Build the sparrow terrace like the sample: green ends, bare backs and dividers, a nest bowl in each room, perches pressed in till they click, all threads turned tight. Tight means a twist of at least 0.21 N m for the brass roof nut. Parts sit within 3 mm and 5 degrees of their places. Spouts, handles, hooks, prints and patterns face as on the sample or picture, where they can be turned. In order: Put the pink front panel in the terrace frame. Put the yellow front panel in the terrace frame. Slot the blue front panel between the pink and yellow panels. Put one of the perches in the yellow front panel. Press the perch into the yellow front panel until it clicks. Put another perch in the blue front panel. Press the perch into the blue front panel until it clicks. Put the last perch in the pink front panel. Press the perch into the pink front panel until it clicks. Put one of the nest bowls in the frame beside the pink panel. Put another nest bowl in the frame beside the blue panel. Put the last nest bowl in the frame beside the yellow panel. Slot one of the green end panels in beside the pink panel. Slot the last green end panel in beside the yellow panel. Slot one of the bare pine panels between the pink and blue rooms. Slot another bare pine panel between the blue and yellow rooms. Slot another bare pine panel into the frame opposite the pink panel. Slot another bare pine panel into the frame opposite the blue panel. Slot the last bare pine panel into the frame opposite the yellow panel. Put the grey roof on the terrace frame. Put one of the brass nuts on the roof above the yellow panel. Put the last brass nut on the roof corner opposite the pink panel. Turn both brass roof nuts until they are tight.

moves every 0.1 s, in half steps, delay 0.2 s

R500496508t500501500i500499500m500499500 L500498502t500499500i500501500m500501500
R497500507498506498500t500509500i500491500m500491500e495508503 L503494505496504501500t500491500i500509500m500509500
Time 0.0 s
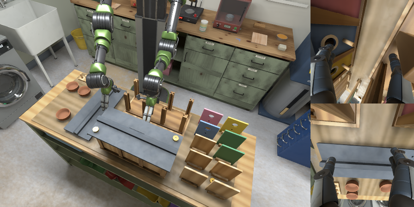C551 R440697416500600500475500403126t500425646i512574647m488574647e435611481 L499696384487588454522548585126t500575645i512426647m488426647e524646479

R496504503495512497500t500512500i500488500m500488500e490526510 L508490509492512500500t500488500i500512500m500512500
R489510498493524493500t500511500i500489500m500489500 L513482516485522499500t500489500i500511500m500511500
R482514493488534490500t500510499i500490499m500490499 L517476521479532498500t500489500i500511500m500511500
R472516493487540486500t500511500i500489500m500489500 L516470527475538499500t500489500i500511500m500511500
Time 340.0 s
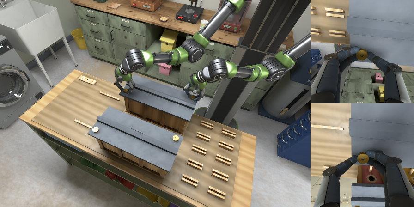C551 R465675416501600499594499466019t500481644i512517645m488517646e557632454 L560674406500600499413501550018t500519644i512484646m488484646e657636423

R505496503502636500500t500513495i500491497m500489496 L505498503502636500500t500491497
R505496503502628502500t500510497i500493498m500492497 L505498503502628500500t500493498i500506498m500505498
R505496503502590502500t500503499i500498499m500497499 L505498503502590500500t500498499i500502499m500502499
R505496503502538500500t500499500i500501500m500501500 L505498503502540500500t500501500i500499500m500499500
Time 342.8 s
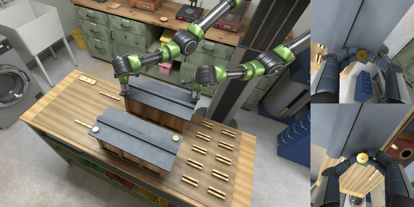C551 R465675416500600500525500403023t500479644i512519646m488519646e543613444 L560674406500600500493500600023t500521644i512481646m488481646e643622416

R505496503500364502500 L503498504500364502500
R502498502500364502500t500501500 L502498502500364502500
R502498502500364502500 L500498502500364502500
R500498502500372502500t500497501i500499501m500497500 L500498500500372502500t500499501i500502501m500502501
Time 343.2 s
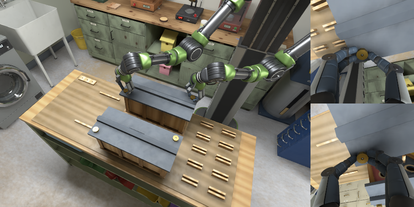C551 R465674416501600500587499450024t500478644i512519645m488520646e553628450 L560674406501600500423501564024t500522644i512481646m488481646e653633420

R500496500498410502500t500499501i500501501m500499500 L500498502501412504500t500501501i500499501m500499501
R500496502498462502500t500505499i500497500m500496499 L502498502500462502500t500496499i500503499m500503499
R504498501500532500500t500512496i500492497m500492497 L504498501498532500500t500490496i500508497m500508497
R505498503500588500500t500514495i500489496m500489496 L504498501498586498500t500486495i500512496m500511496
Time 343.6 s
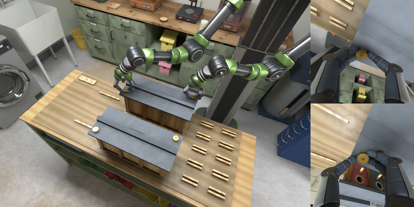C551 R465674416500600500599500516025t500477645i512519646m488519646e558634457 L559674406500600501400500502024t500522645i512481647m488481646e659638426

R502498502500622500500t500509497i500493498m500492498 L504498501500622500500t500490497i500508498m500507498
R503496504500634502500i500495499 L505498503502634500500t500489497i500508498m500507498
R503496504502636502500t500510497i500494499m500491498 L505498503502636502500t500489496i500508497m500508498
R502496502502638502500t500511496i500494498m500488496 L504498501502638500500t500487496i500510497m500509498
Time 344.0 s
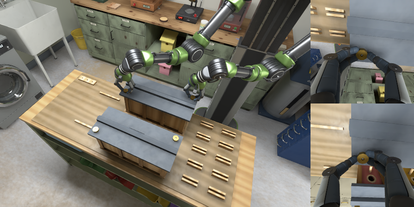C551 R465675416501600499594499467019t500481644i512516645m488518646e557632454 L560674406501600499413501549018t500519644i512483646m488484645e657636423

R500496500502638502500t500511496m500485495 L502498502502638500500i500511496
R502496502502630500500t500509497i500495498m500490496 L500496500502630500500t500490497i500510497m500504499
R500496500502592502500t500503499i500499500m500496499 L498496500502592500500t500497499i500504499m500499500
R498496502502548500500t500499500i500504501m500499500 L496496501502548500500t500502500i500501500m500496501
